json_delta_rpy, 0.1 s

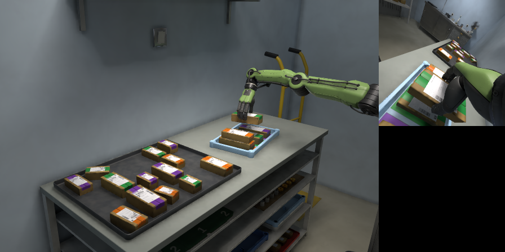R 247 -718 900, 0 4 -100, 87 49 2, 61, tips 15 8 125, 21 84 125, 4 84 125, -12 84 122. Base. Camera 1324 573 1438, -46 -82 -34, -87 49 2

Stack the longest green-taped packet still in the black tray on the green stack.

{"arm": {"position": {"x": -1.3, "y": -0.2, "z": -9.2}, "grip": 0.48}}
